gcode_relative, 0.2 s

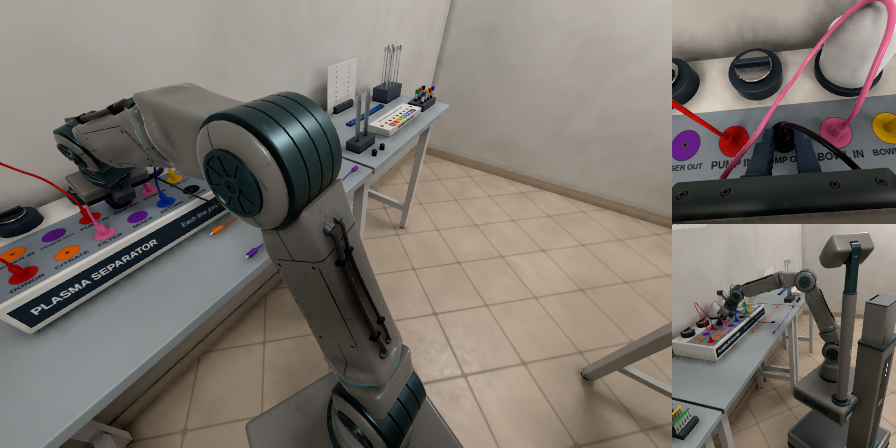R 622 308 104, 58 27 -76, 41 -91 -2, 21. Base. Camera -4 110 452, 64 -35 -69, -49 -87 0

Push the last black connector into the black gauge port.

G91 G1 X0.3 Y0.0 Z-0.7
